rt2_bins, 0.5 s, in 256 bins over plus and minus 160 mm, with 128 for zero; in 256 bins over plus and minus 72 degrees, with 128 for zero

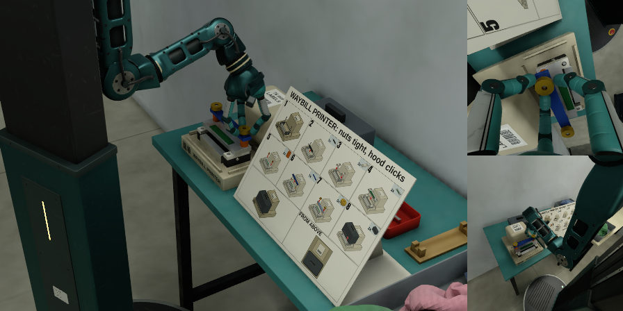R 325 -145 136, -1 0 -100, -24 97 1, 30, tips 0 -25 152, 20 12 152, -19 11 151. Base. Camera -841 -956 994, 68 49 -55, 59 -81 0

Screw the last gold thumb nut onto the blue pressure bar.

0 129 127 129 127 128 189 235 128 132 127 123 126 127 132 126 127 128 128 128
